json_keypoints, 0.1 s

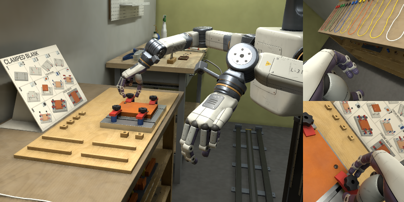R 544 -366 86, 2 -1 -100, 100 -2 2, 39, tips 15 20 124, 24 74 125, 6 74 125, -10 41 64, -22 39 58. L 505 413 166, 4 0 -100, -85 -53 -4, 32, tips 15 -23 124, 23 -70 126, 6 -70 125, -10 -40 66, -22 -39 59. Base. Camera 752 1081 494, -20 -94 -29, -98 20 3
{"right": {"points": [541.4, -365.2, 205.6, 514.4, -365.4, 85.0, 573.9, -366.5, 86.4], "thumb": [15.0, 19.6, 124.3], "index": [23.6, 74.0, 125.5], "middle": [6.3, 74.2, 125.0], "ring": [-10.2, 41.3, 64.0], "little": [-21.6, 38.8, 57.9]}, "left": {"points": [499.9, 412.8, 286.0, 482.7, 399.3, 165.2, 526.9, 426.8, 167.1], "thumb": [14.8, -23.3, 124.5], "index": [23.5, -70.4, 125.8], "middle": [6.2, -70.3, 125.4], "ring": [-10.0, -40.2, 65.7], "little": [-21.6, -39.4, 59.5]}, "base": [0.0, 0.0, 0.000]}

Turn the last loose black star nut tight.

{"right": {"points": [541.1, -367.7, 206.5, 516.5, -375.9, 85.6, 572.9, -356.5, 87.5], "thumb": [14.7, 19.1, 124.3], "index": [23.5, 73.9, 125.5], "middle": [6.3, 74.9, 125.0], "ring": [-10.2, 41.2, 65.5], "little": [-21.2, 39.0, 59.2]}, "left": {"points": [500.0, 412.4, 286.2, 483.0, 399.2, 165.3, 526.8, 426.5, 167.2], "thumb": [15.0, -23.3, 124.5], "middle": [6.2, -70.3, 125.5], "ring": [-10.0, -40.2, 65.8], "little": [-21.5, -39.6, 58.8]}}
